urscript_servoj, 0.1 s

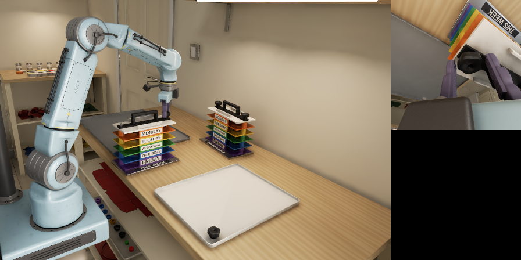R joints -22 17 -14 98 -18 78 29, 513 89 190, -1 0 -100, -70 -72 0, 41. Torso joints 470. Base. Camera -85 -870 546, 57 74 -36, 80 -59 6
servoj([-0.3797, 0.2915, -0.2358, 1.7080, -0.3120, 1.3650, 0.5082])
rq_move(109)
set_torso([0.470])
set_base([0.000, 0.000, 0.0000])

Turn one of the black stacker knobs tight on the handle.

servoj([-0.3249, 0.2721, -0.1456, 1.7306, -0.3405, 1.3542, 0.0828])
